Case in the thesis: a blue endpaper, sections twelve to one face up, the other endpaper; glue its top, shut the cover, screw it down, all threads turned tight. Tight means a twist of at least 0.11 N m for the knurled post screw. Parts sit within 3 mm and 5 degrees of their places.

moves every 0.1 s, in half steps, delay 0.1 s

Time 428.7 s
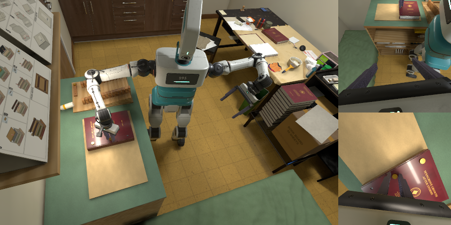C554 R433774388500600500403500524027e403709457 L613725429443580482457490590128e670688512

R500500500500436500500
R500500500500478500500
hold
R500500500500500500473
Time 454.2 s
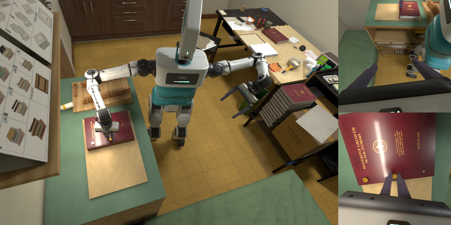C554 R433774388500600499600500494018e403709457 L613725429443580482457490590128e670688512

R501498501501612499500
R501498501500612500500
R501498501500612500500
R500498500500612500500
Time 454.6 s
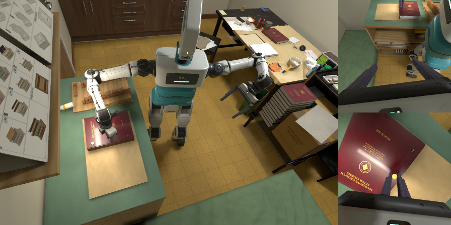C554 R433774388500600500562500422018e403709457 L613725429443580482457490590128e670688512

R500498500500612500500
R500498500500612500500
R500500500500610500500
R500500500500612500500
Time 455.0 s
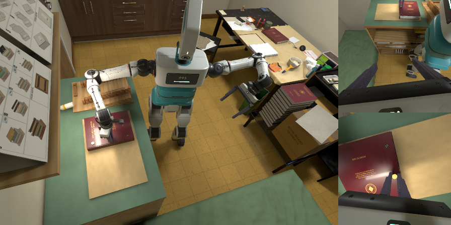C554 R433774388500600500484500401018e403709457 L613725429443580482457490590128e670688512

R500500500500612500500
R500500500500586500500
R499500501500542500500
hold
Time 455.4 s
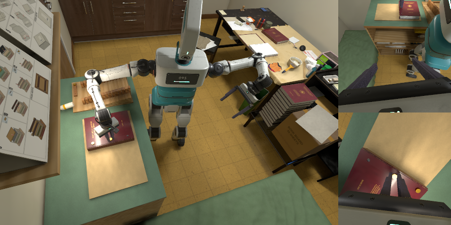C554 R433774388500600500425500433018e403710457 L613725429443580482457490590128e670688512

hold
R500500500501502501510
hold
R500500500500500500500
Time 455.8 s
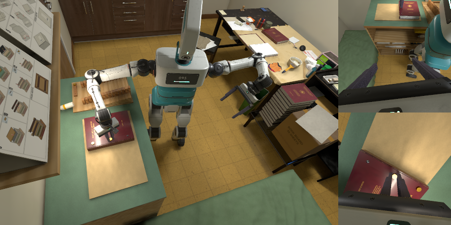C554 R433774388500600500424500435017e403710457 L613725429443580482457490590128e670688512

hold
hold
hold
R499472501500500500503
R493444507
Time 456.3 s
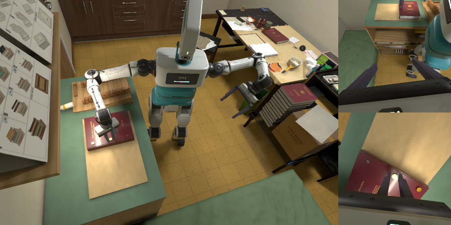C554 R433774388500600500424500435027e403710457 L613725429443580482457490590128e670688512

R471438530
R448446556
R433460571
R430474577
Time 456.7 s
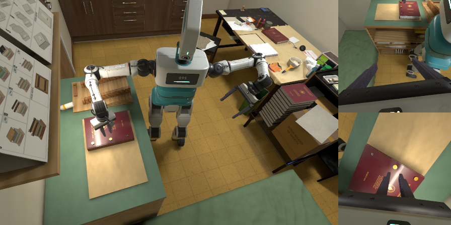C554 R427762395500600500424500435030e401704465 L613725429443580482457490590128e670688512

R429484581e492462596
R429490581
R430496583
R430498586
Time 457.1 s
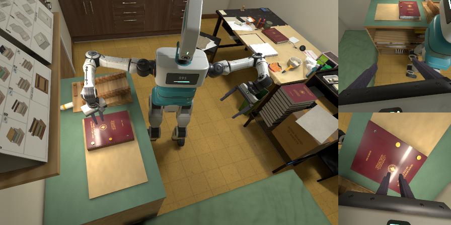C554 R411758412500600499424500435030e399695487 L613725429443580482457490590128e670688512

R431500584
R431504584501498501500
R431506584501490501500e526488573
R431506584501478501500
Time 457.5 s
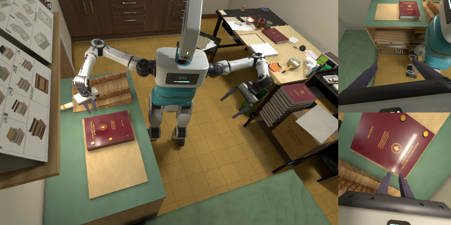C554 R396758431500600500424500435030e404688506 L613725429443580482457490590128e670688512

R433508585500458500500
R433510585500440500500
R433512585501432501500
R433514585501430501500e522514541
